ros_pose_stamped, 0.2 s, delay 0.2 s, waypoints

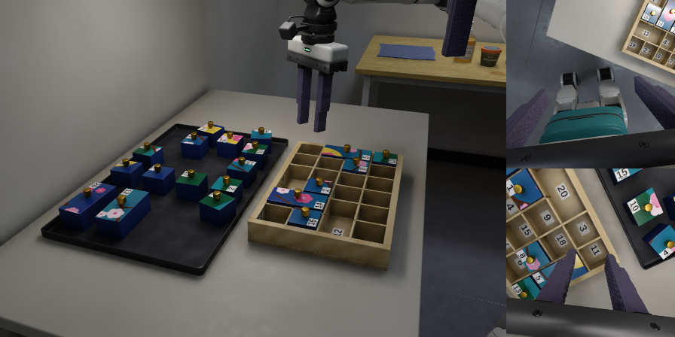R 334 -508 116, 3 3 -100, 39 -92 -1, 44. L 301 -53 362, 0 0 -100, 0 -100 0, 128. Base. Camera 614 337 484, -16 -86 -48, -98 18 -1
right_pose: {position: {x: 0.3343, y: -0.5080, z: 0.1160}, orientation: {x: -0.980, y: -0.199, z: -0.015, w: 0.010}}
right_gripper: {position: 0.0436}
left_pose: {position: {x: 0.3005, y: -0.0528, z: 0.3625}, orientation: {x: 1.000, y: 0.001, z: 0.001, w: 0.001}}
left_gripper: {position: 0.1280}
base: {forward: 0.0000, left: 0.0000, turn_left: 0.000}

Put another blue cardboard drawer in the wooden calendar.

right_pose: {position: {x: 0.4222, y: -0.5408, z: 0.1113}, orientation: {x: -0.986, y: -0.164, z: 0.016, w: 0.000}}
left_pose: {position: {x: 0.3007, y: -0.0529, z: 0.3622}, orientation: {x: 1.000, y: 0.001, z: 0.000, w: 0.001}}
base: {forward: 0.0000, left: 0.0001, turn_left: 0.000}
